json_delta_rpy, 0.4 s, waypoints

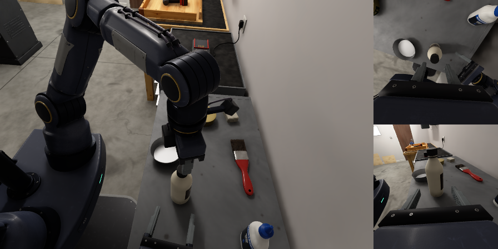R 450 -87 90, 14 96 -26, 99 -15 0, 80. L 462 1 226, 0 0 -100, 29 -96 0, 48. Camera 457 -241 619, 1 66 -75, 100 5 6

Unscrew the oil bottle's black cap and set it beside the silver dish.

{"right": {"position": {"x": 10.6, "y": 84.4, "z": -20.5}}, "left": {"position": {"x": -1.0, "y": 4.1, "z": -49.0}}}
